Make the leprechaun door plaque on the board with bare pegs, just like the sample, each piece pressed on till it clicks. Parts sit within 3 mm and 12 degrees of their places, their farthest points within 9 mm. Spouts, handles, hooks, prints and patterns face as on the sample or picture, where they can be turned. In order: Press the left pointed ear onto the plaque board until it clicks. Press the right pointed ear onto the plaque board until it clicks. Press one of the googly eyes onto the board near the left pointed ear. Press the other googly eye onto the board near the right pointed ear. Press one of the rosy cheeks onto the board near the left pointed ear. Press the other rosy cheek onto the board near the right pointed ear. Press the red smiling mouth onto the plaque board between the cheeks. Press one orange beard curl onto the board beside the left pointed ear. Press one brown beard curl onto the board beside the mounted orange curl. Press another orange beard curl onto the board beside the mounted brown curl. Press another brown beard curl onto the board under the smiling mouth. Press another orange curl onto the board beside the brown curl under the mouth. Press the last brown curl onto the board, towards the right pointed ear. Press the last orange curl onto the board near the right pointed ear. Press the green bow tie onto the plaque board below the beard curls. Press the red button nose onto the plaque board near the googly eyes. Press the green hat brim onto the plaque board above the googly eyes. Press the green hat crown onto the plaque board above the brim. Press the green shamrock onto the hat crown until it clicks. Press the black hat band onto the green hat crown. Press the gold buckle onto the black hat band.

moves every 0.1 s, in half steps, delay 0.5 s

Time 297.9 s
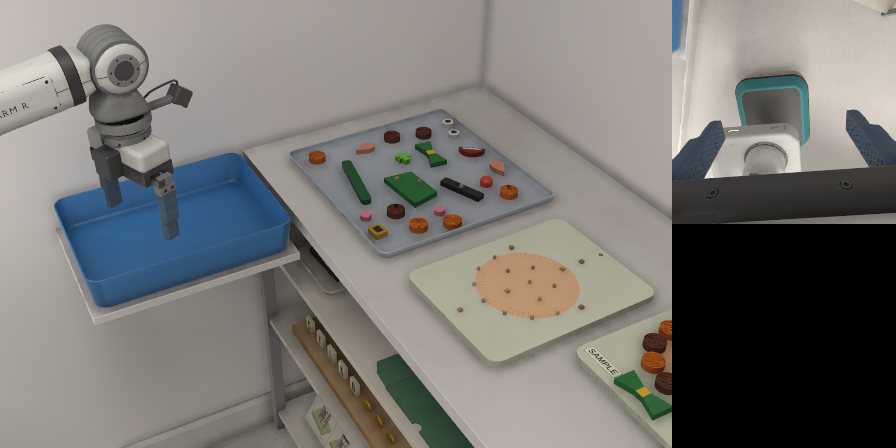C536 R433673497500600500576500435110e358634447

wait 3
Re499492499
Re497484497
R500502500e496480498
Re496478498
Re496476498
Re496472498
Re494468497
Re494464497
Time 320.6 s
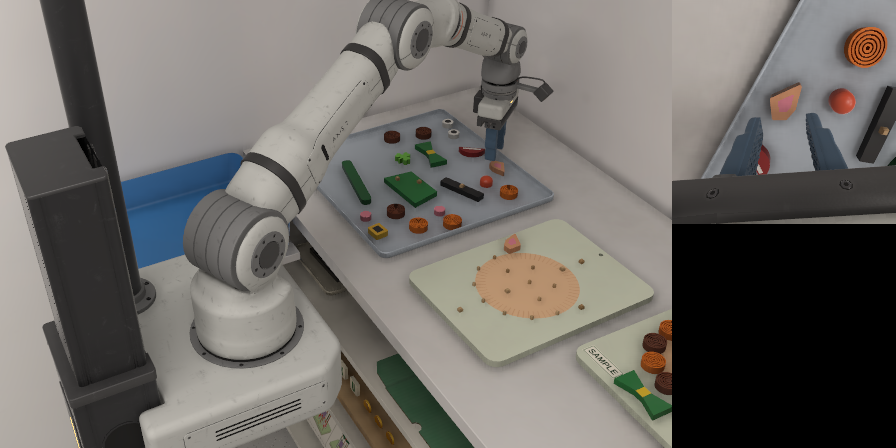C536 R575732633500600500456500410039e522639565

R500528500
R499516499
R499510499
R500504500
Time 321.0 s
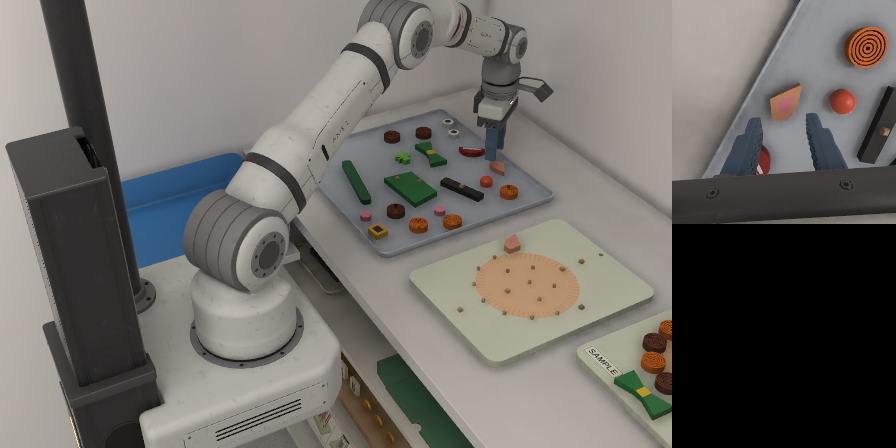C536 R575734632501600501455501411039e522640565

hold
R500500500
R500500500500500500461
hold
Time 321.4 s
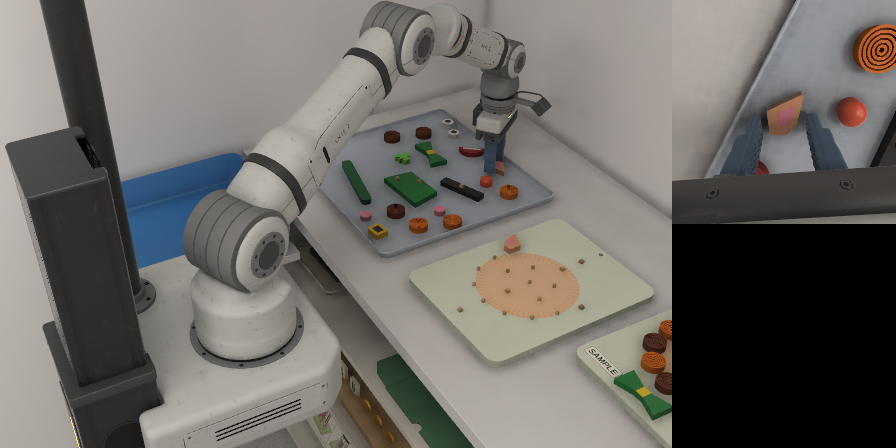C536 R575740632501600501454501411039e522642566

hold
hold
hold
hold
R499496499
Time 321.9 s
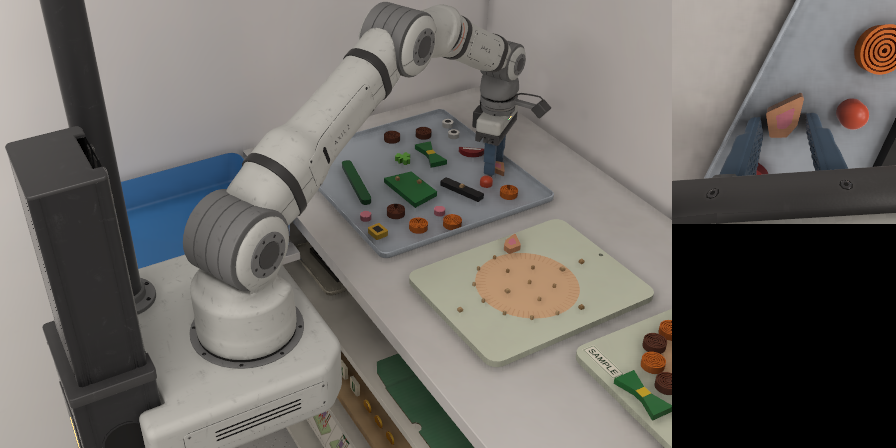C536 R575740632501600501454501411036e523642566

R499482499
R502466496
R504456475500494500500
R508456447500486500500
R514466417500480500500
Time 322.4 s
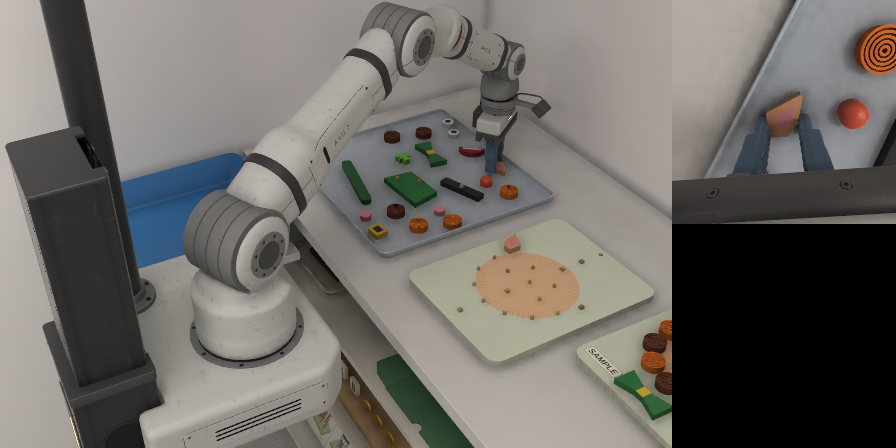C536 R575740632501600501454501411025e522642566

R516480399499476501500
R519492390499474501500
R518498389500474500500
R518500389500474500500
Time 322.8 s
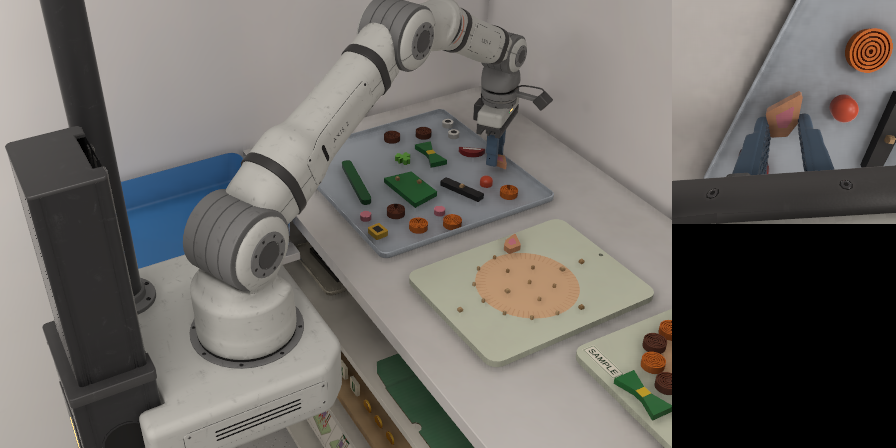C536 R575733629501600501457501410025e522634562

R518500389500472500500
R518498389497472500500
R518498389497474500500
R518498389500474500500
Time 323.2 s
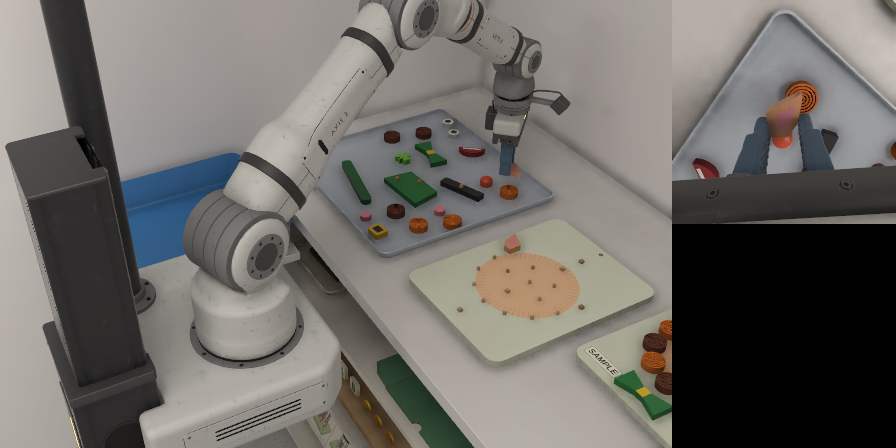C536 R579730608500600501473501404025e523622550

R519500390500474500500
R518500389499474499500
R518500389497472500500
R518500389499472501500
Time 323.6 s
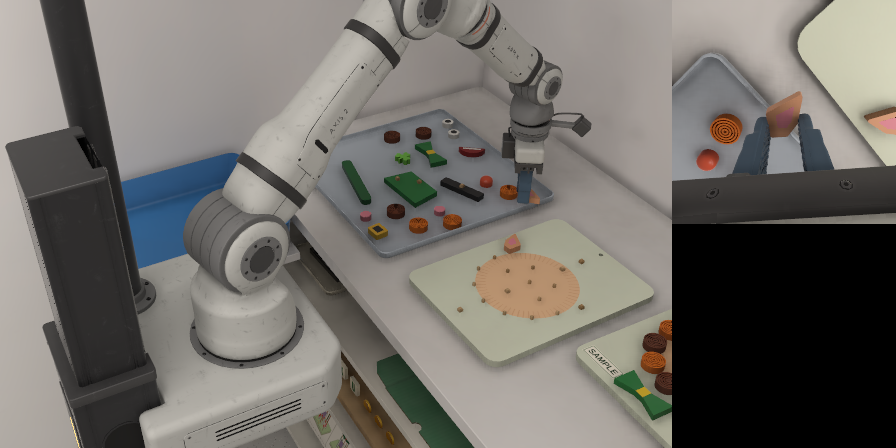C536 R583730585500600501492501400025e525614538

R519500390500474500500
R519500390500474500500
R517500392499474499500
R516504399499474499500
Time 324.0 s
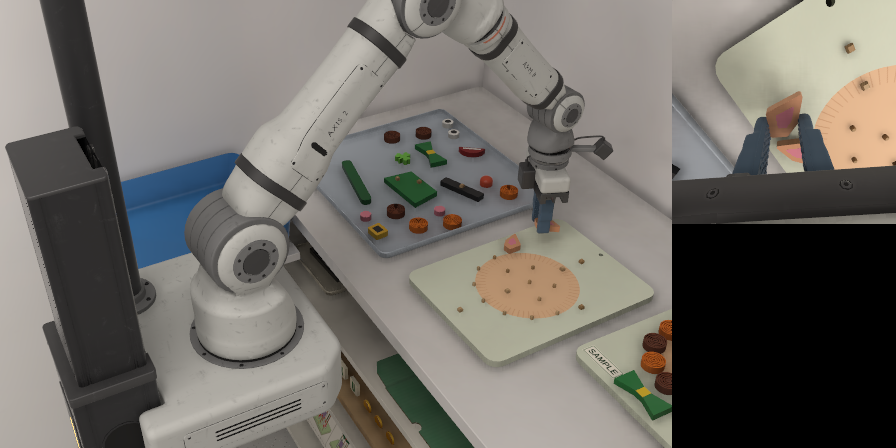C536 R586730562501600501511501401025e527609526

R512508413499474501500
R510512437499480501500
R507514461499486499500
R504510480
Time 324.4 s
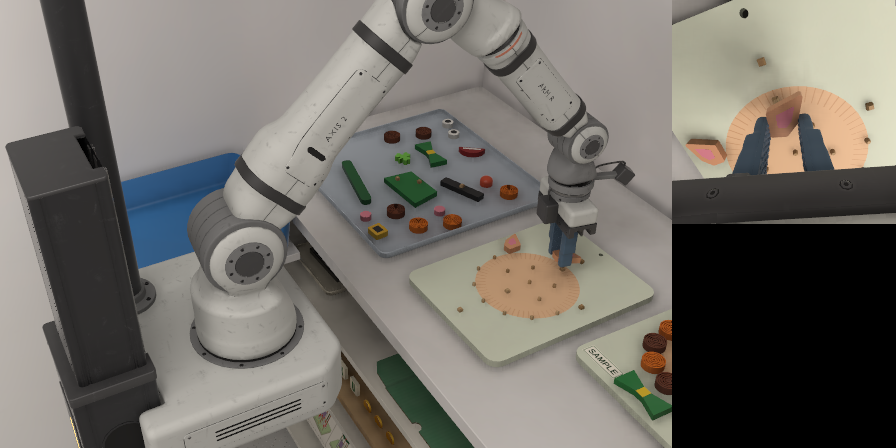C536 R591730539500600501530501405025e529606515

R500504494500498500500
hold
hold
R501502501500504500500
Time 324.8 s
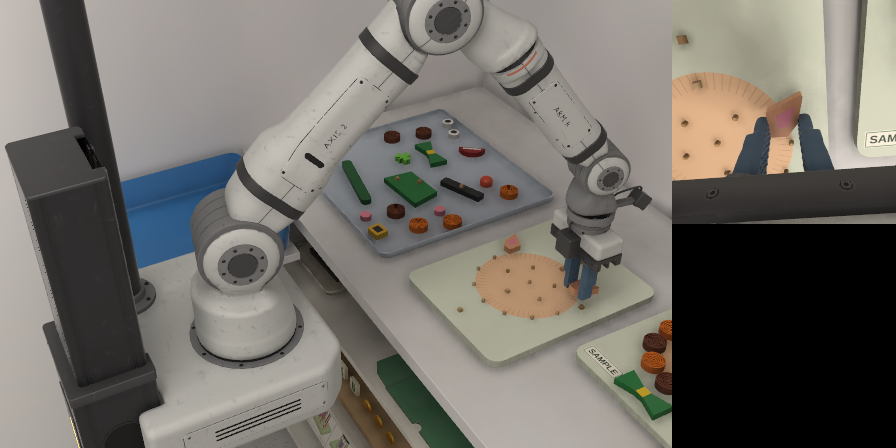C536 R593732523500600501545500411025e531606508

R503504503500510500500
R503508503
R501508501
R500510500
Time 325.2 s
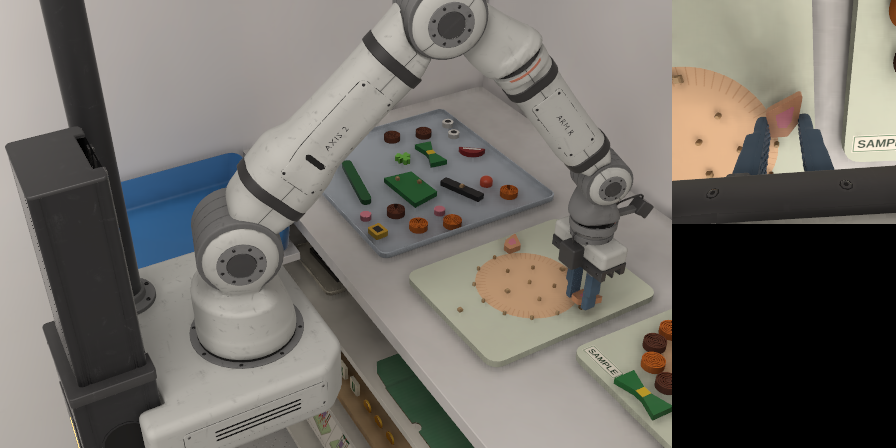C536 R593733521500600500547500412025e532607508

R500510500
R499510501
R500510500
R499514499
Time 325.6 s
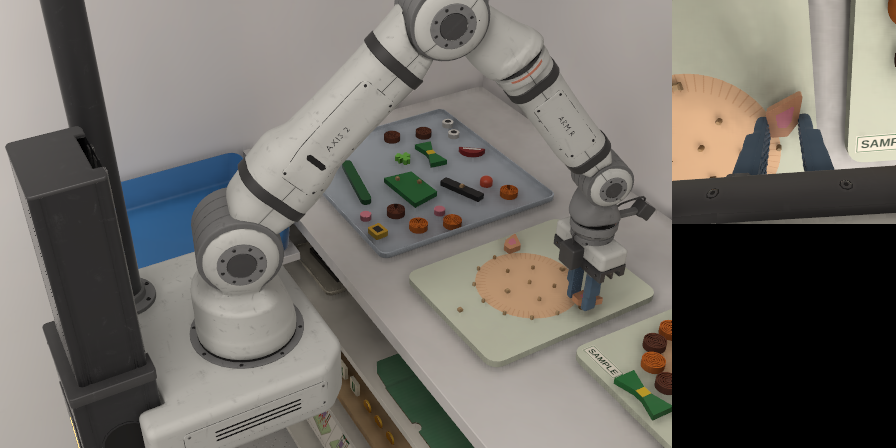C536 R594735522500600500543500410025e533608508

R500518500
R500520500
R500526500
R500528500499500501500
